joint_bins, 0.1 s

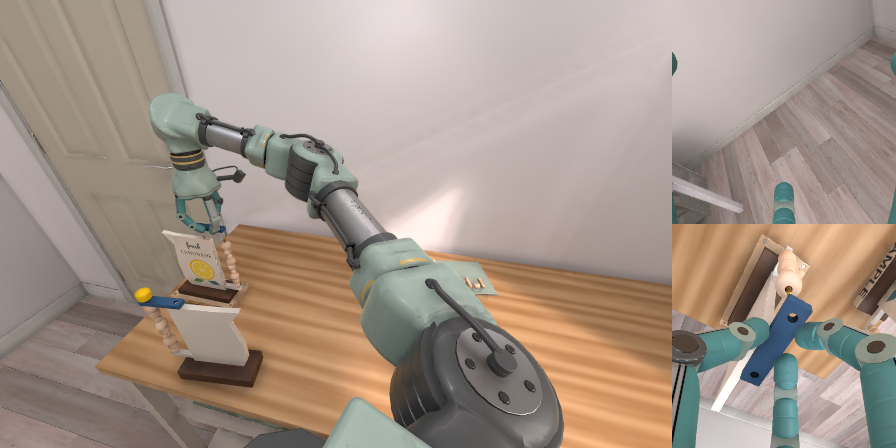R joints 101 37 -85 60 140 -132 -40, 606 -326 1036, 0 0 -100, -37 93 0, 20, tips 0 -20 147, 13 9 145, -14 10 145. L joints 3 71 63 133 -137 106 -95, 379 488 1233, 97 4 -25, 6 -100 4, 142, tips 0 82 147, 71 -41 147, -71 -41 147. Torso joints 316. Base. Head -56 33. Camera 75 -73 1372, 47 -70 -54, -83 -56 0

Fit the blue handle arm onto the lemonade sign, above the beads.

128 128 128 128 128 128 128 9 128 128 128 128 128 128 128 128 128 128 128 128 128 128 128 128 255 128 128 128 128 128 128 128 128 128 128 128 128 128 128 128
